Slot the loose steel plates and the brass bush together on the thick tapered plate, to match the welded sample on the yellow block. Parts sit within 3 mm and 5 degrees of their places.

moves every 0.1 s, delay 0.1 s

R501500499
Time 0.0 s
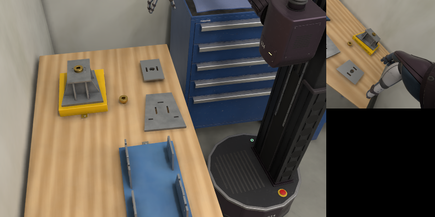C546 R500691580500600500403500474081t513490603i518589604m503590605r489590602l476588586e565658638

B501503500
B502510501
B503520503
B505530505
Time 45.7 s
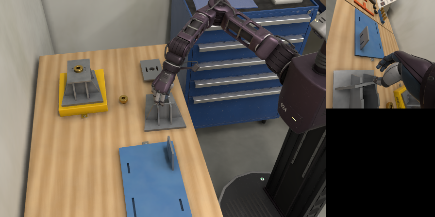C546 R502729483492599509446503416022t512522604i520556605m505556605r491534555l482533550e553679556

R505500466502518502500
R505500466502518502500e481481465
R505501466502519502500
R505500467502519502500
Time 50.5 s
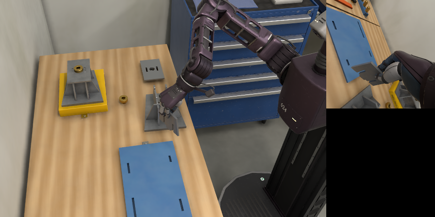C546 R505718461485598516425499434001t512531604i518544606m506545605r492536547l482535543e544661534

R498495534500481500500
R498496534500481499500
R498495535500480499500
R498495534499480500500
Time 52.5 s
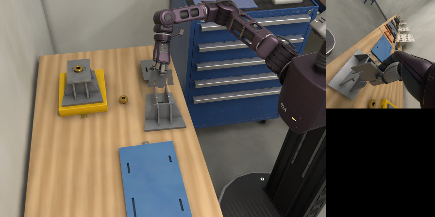C546 R499720513481598495514497401001t512531604i518544606m506545605r492536547l482535543e561684565

R501505499
R501510499
R501516499500501500500
R501519499
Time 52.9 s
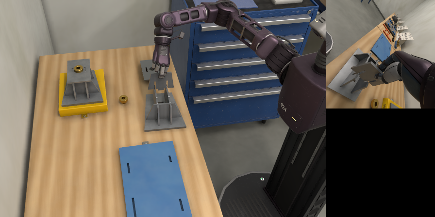C546 R499723513482598494510496401001t512531604i518544606m506545605r492536547l482535543e562686565

R502519499t502520492i498486494m499491495
R502516499
R501512499t503520492i499485494
R501509499i501484493
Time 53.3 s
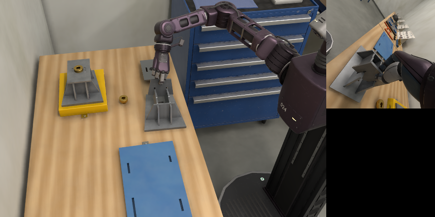C546 R499731513482598494510495401001t511531605i515544606m506544604r492536547l482535543e562688566

R501505499t503521491i499486494
Rt501521491i496492497
hold
Rt502522491i497490496
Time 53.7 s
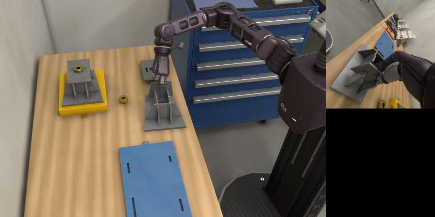C546 R499734513482598494509495401001t512531605i520543606m506545605r492536547l482535543e562689566

hold
R501504499500501499500
R500510499501502499500
R500512499501501499500
R501510499
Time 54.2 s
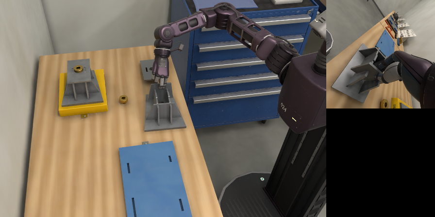C546 R499737513483598495508496400001t513531605i522543606m506545605r492536547l482535543e561689566

R502508499
R502506499
R502505499
R501505499
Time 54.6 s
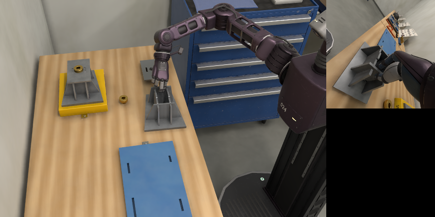C546 R499741513483598495508496400001t513531605i522543606m506544605r492536547l482535543e561690566

hold
hold
Rt503521491m498492496
hold
R502500500t503516494i497492497m499494497
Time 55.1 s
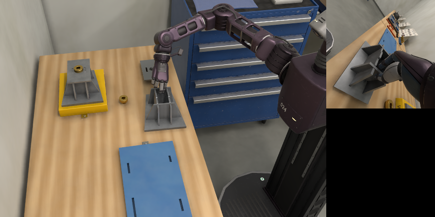C546 R499742513483598495508496400001t513530605i522543606m506545605r492536547l482535543e561690565

Rt501506498i499497499m500498499
Rt500499500i500501500m501501500
Rt500497500i500503501m501503500
R501500499t500495500i501506501m501505500
Rt501490500i499515499m500511500r500500501l500498502
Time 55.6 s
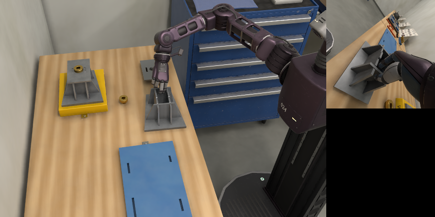C546 R499742513483598495508496400005t512528605i522545606m506546605r492536547l482535543e561690566

R501498499t500497500i498507499m499505501r500498505l500499502
R501491499t500498499i499508498m499506500r500499504l500499504
R501482499i499503499
R501476499t500499500r500500502
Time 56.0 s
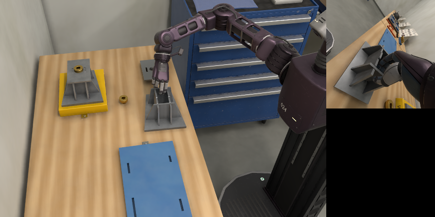C546 R499741513483598495508496400020t512523605i521555606m506554605r492534551l482534545e561690566

R501477499l500500501
R500485499r500500502l500500501
Rr500500502l500500501
Rr500500502l501499502
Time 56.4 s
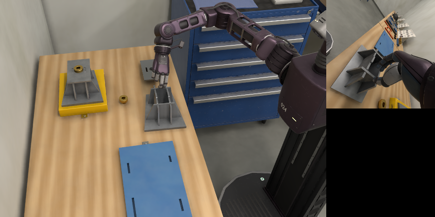C546 R499732513483598495508496400023t512521605i520557605m506557605r492534553l481534548e561689566

Rl501499502
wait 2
Ri500501500
Rt500493501i500509502m500505501r500500503l500500501
Rt500481501i499521501m499516502r499501522l501498512
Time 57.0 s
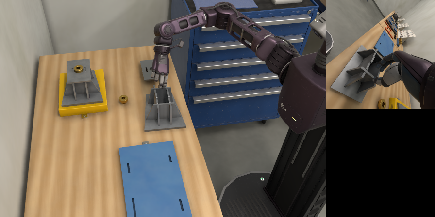C546 R499732513483598495508496400024t512521605i520558605m506557605r492534555l482533550e561689566

Rt500473499i498524499m498522502r497522543l499508532
Rt500476497i498522497m498522500r498546542l494535539
Rm499518498r499553522l493552523
Rm499511498r500530504l495542504
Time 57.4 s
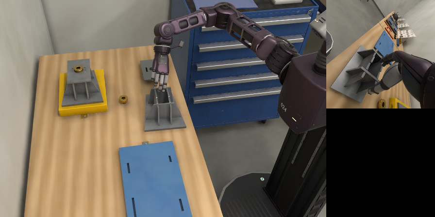C546 R499732513483598495508496400078t512494604i518586605m504582607r489565603l479553591e561689566

Rr500515498l499520495
Rr500506499l500510495
R501499501500502500500t500509502i499493501m500494500r500496499l501496502
R499494506498507500500t500518502i499485501m500488500r500489500
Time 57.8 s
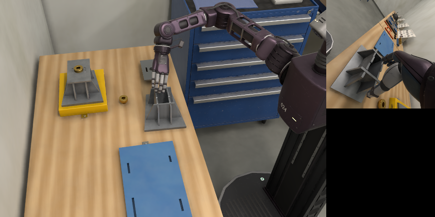C546 R499732513483598495508496400081t512490603i518589604m503589605r489589603l476586587e561689566

R496490513497514500500i500486501m500488500r500489500l501492504
R494492519496518500500t500512500i500489500m500488500r500489500l500489502
R494499522497518500500t500509500i500489500m500488500r500489500l500489501
R493503523497518500500t500503500i500494500m500488500r500489500l500494500
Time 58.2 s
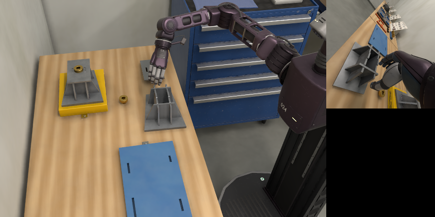C546 R497730519482598494488491401051t512509605i517571606m503574605r490573602l477572592e565690569

R493506523497519500500t500503500i500496500m500495500r500495500l500496500
R493507523496519500500t500503500i500497500m500496500r500497500
R494507523496518500500t500499500i500499500m500499500
R493507523497518500500t501505499i500496499m500497499
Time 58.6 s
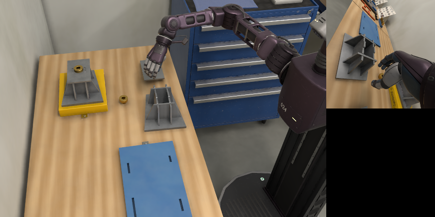C546 R493732529481598493462486409039t512513605i517565606m503565605r490566603l477566592e571694572

R493508522497519500500t501500500i500499500m500499500
R493508522497519500500t501508499i500496500m500498500
R493508522497518500500t500499500i500501500m500501500
R493508523496518500500t500499500m500501500
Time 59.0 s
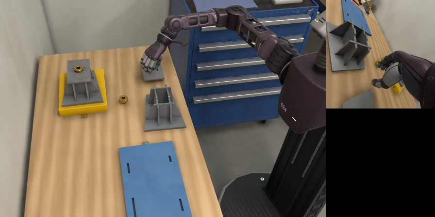C546 R490736539480598494439483423033t513517604i517562605m503563605r490565603l477566592e576696574

R493508522496518500500
R494508522497519500500
R494508522497519500500e506505501
R493509521497518500500e504506500
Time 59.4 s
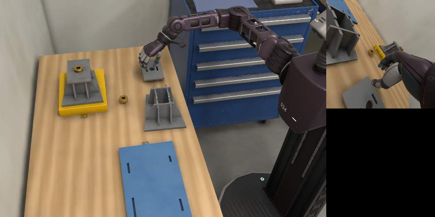C546 R487739549479597494421479443037t513515604i517564605m503564605r490565603l477566592e579698576

R493510521497518500500
R493511521497519500500
R494512520497518500500
R495515517497516500500
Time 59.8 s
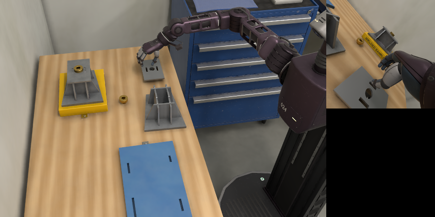C546 R484744558478597495408477467037t513515604i517564605m503564605r490565603l477566592e580700576

R496517513498513500500
R498512507499508500500
hold
hold
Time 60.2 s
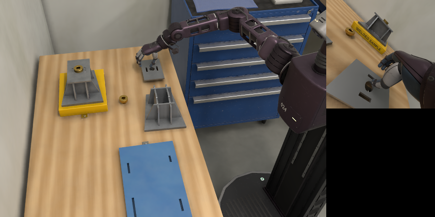C546 R482750563477597496404477483037t513515604i517564605m503564605r490565603l477566592e579699576

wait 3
R500499498
hold
hold
R500500499
hold
R500501499
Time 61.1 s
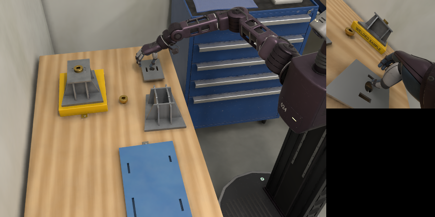C546 R482750563477597496404477483037t513515604i517564605m503564605r490565603l477566592e579699576

R501506499
R501513499
R501515499
R501512499t500505500i500496500m500495500r500494500l500495500
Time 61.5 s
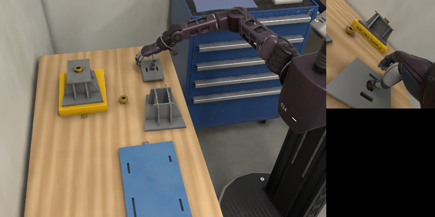C546 R482753563477597496404477483037t513515604i517564605m503564605r490565603l477566592e578699575

R501509498
R501506498i500496500m500495500r500494500l500495500
Rt500499500m500501500r500494500l500495500
R501501499t500508498i500497499m500498499r500498499
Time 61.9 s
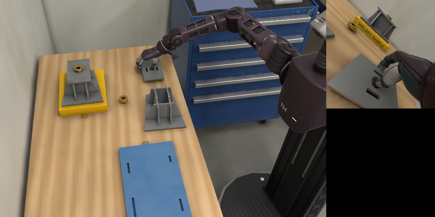C546 R482757563477597496404476483030t513518605i517561605m503561605r489560603l477561592e577699575

Rt501517496i500493499m500496499r500496499
Rt502523493i500490497m500494498r500495499
Rt502520494i500490498r500495499
Rt502520494i500489497m500493498l500499500
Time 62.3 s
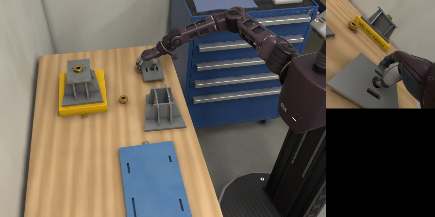C546 R482757563477597496404477482027t513521604i518559605m503560605r489560603l477557592e577699575

Rt501520494r501494498
Rr501495499
R501495499
R501491499
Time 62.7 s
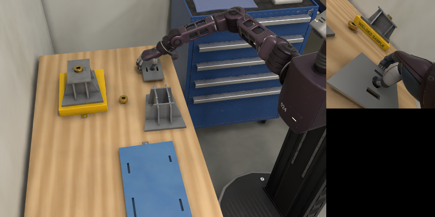C546 R482757563477597496404476482026t513521604i518559605m503559605r489559602l477557592e577699575

R500485498
R500482498
R501486498
R502492498
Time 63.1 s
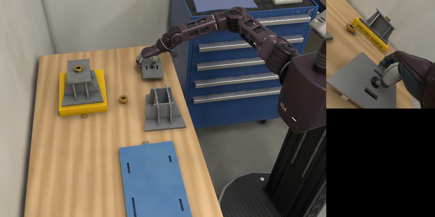C546 R482753563477597496404476483026t514520604i518559605m503559605r490558602l477557592e578699575

hold
hold
hold
hold
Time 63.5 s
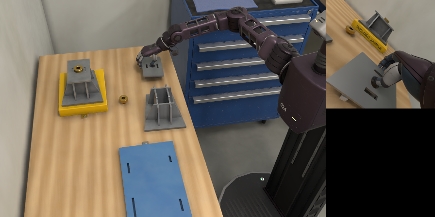C546 R482752563477597496404476483026t514520604i518559605m503558605r490558602l477557592e579699575

hold
R502497498500500499500t499522493i499490498m501495499
hold
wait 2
R501487498
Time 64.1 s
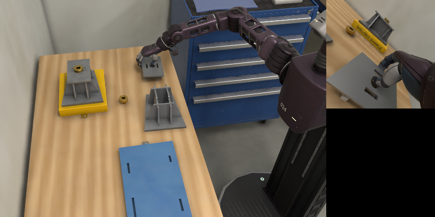C546 R482752563477597496404477483026t514520604i517559605m504559605r490558602l477557592e579699575

R502475495
R503464487501500499500
R505460478
R507464465
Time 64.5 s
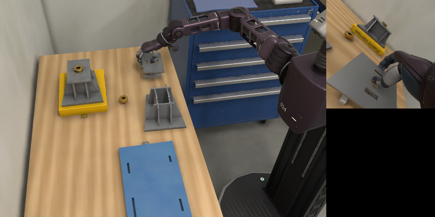C546 R482744561477597496404477483027t514520604i517559605m504559605r490558602l477557592e580699576

R508473454500500498500
R509483446
R510491444501499498500
R510495443
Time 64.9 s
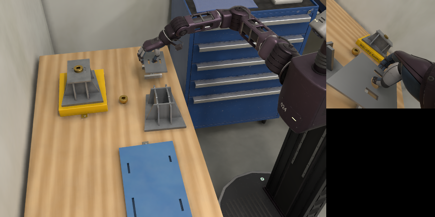C546 R485733544479598496404478483026t513520604i517559605m504559605r490558603l477557592e579698576

R510495444
R510495443500500498500
R511497444
R510499449500499498500
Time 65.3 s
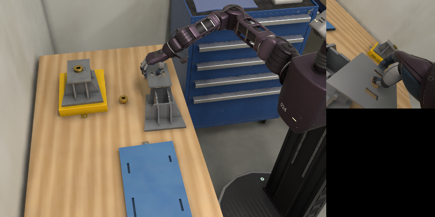C546 R489731521480598497404480482027t513520604i517559605m504559605r490558603l477557592e571694572

R509502456
R506507470e483494488
R504510482e490496493
R503507493e497498498
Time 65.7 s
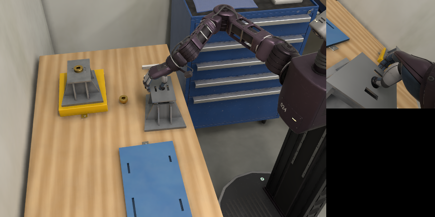C546 R493733503481598497404481481026t513520604i517559605m504559605r490558602l477557592e561691565

R502501498
hold
Rt498522493
hold
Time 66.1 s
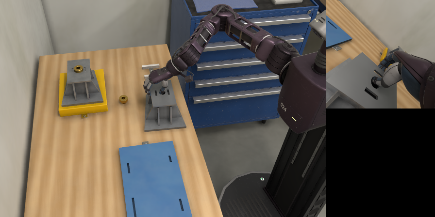C546 R493736501481598497404481481027t513520604i517559605m504559605r490558603l477557592e560691565

hold
R502498500
hold
hold
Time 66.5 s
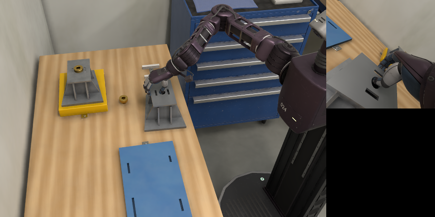C546 R493736501481598497404481481027t512520604i517559605m504559605r490559603l477557592e560691565

R501498500
hold
hold
R502499499500502499500
